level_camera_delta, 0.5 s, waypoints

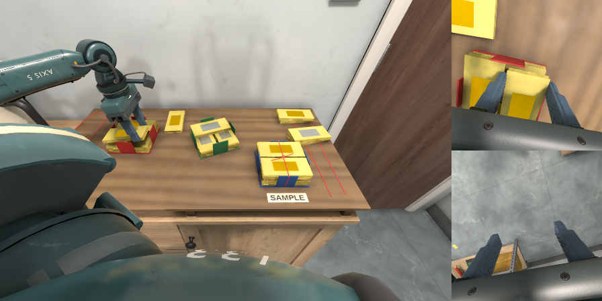R 455 239 -128, 1 100 1, 9 -1 100, 76. L -256 352 437, 13 99 -1, 0 0 -100, 55. Base. Head 35 45. Camera 1278, 0 71 71, 100 0 0

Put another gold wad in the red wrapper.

R500500500 L500518499500500507511 B500500500
